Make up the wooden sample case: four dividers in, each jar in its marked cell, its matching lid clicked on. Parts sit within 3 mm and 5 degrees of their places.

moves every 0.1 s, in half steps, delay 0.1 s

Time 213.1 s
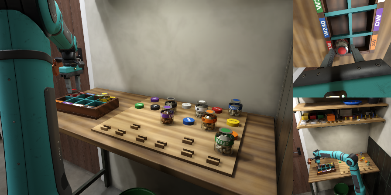C518 R407568482500600500464500407052

R526438489
R554434478
R586450466
R607470459
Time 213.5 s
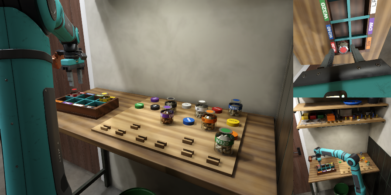C518 R414557480500600500464500407052

R618488454
R621494455
R622496453
R622496453
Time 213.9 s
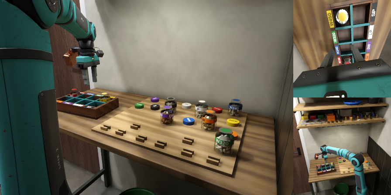C518 R435555472500600500464500407052

R622498453
R622498453
R623498455
R624498453
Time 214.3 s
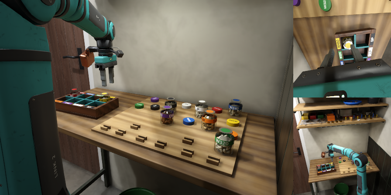C518 R458555464499600500464500407052

R625498454
R622498453
R622498453
R622498453
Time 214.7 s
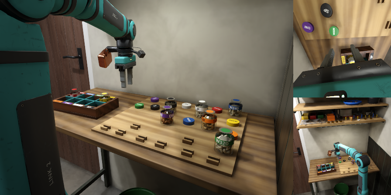C518 R481555455499600500464500407052

R623498455
R623498455
R623498455
R621500455
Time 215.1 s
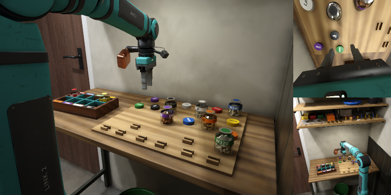C518 R503555447499600500464500407052

R609506458
R590514465
R560518477
R534520487
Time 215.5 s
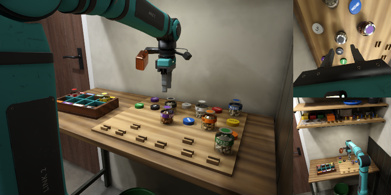C518 R522557440499600500464500407052

R513514495
hold
hold
hold
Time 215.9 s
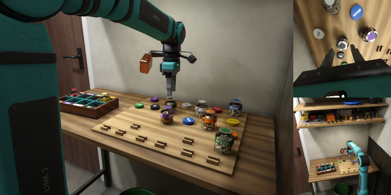C518 R525559439500600500464500407052

hold
hold
R498498499
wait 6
R498508499
R498522499500502500500
R498534499
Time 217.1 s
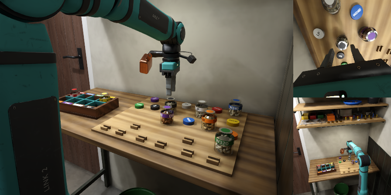C518 R525560439500600500464500407052

R500538500
R500532498
R500522498
hold
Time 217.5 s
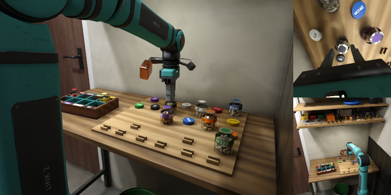C518 R525567439500600500463500407052

hold
hold
R500498498500500500460
R500498498500500500460
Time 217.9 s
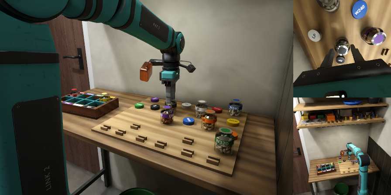C518 R525568439500600500463500407052

R498498499500500500460
R498498499500500500490
R498498499500500500490
R500498498500500500490
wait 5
R500478498
R498454499
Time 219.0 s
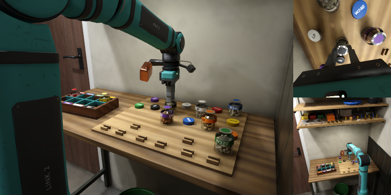C518 R525568439500600500463500407034

R492418500
R480398501
R447402503
R413424505
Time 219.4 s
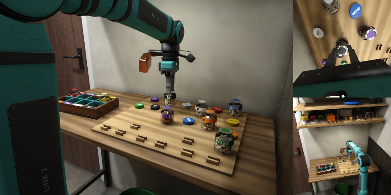C518 R524556440500600500463500407034

R387454510
R377476510
R372492509
R370498510
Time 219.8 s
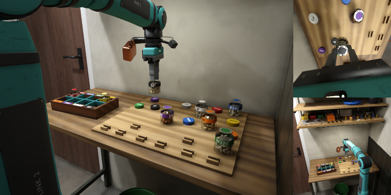C518 R505545441501600500463500407034

R368498508
R369500510
R369498510
R370500510
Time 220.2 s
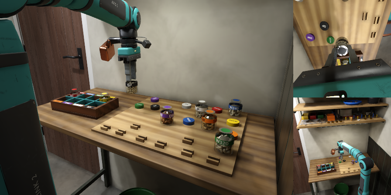C518 R481545443501600500463500407034

R370500510
R374502509
R386506508
R404512505
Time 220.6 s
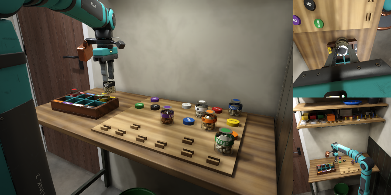C518 R457545445501600500463500407034

R435518504
R463520501
R485514500
hold
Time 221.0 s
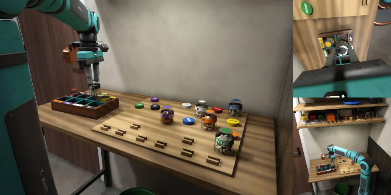C518 R444549446501600500463500407034

hold
hold
hold
hold
R501498498
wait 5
R501510498
R503526497502498500500
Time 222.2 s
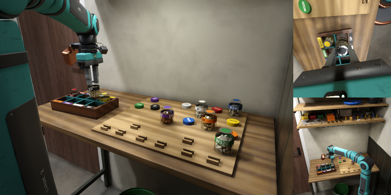C518 R443550446500600500463500407034

R503550495
R501562496
R501566496
R500558498
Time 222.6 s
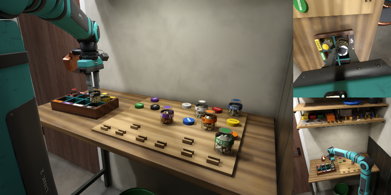C518 R443558446500600500464500407034

R500540498
R500526498500500500518
hold
R501502498
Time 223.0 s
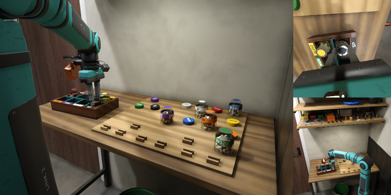C518 R443567446500600500464500407040

R501498498
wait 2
R500480498
R503460497
R522440488
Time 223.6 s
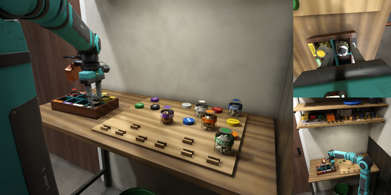C518 R443567446500600500464500407052

R544436479
R574450467
R595468460
R610486454
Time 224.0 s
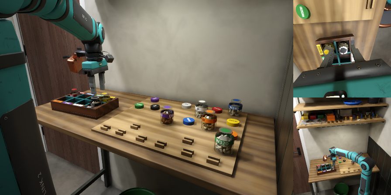C518 R450557443500600500464500407052

R614492451
R613498449
R613498449
R614498451
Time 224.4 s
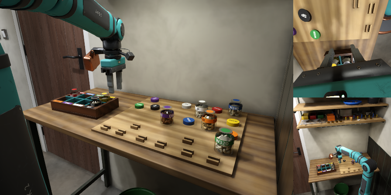C518 R471555435500600500464500407052

R614498451
R614500451
R614500451
R612500452
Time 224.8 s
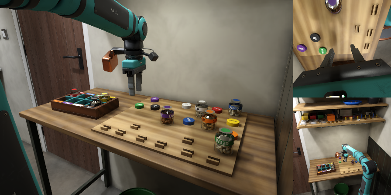C518 R492555426499600501464500407052

R608502452
R597508457
R580514466
R552520477
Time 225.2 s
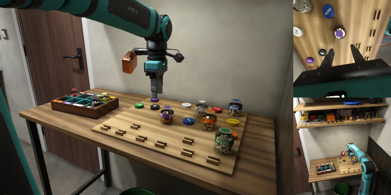C518 R512555418499600501464500407052

R528520487
R511514493
hold
hold
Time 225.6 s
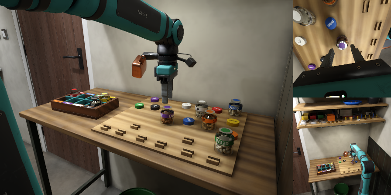C518 R519559415500600500464500407052

hold
hold
hold
R498498500
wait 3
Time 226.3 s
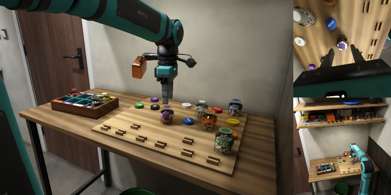C518 R519559415500600500464500407052

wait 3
R498510499
R498522499
R498534499
R498536500
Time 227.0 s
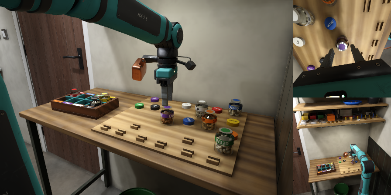C518 R519562415500600500464500407052

R498532499
R500522498
R500510498
hold
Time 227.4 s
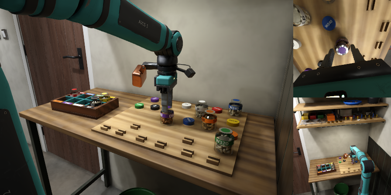C518 R519568415500600500464500407052

hold
R498498499500502500460
R500498498500502500460
R500498498500500500460
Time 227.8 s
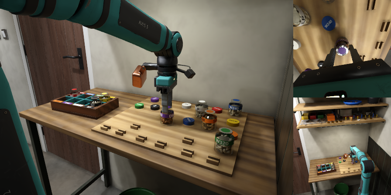C518 R519568415500600500463500407036

R500498498500500500490
R498498499500500500490
R498498499500500500490
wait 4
R500478498
R500456498
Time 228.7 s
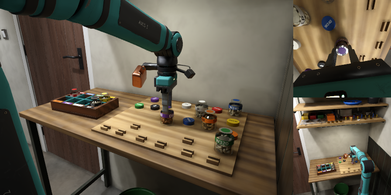C518 R519568415500600500463500407035

R494422501
R483402506
R455404517
R425424531
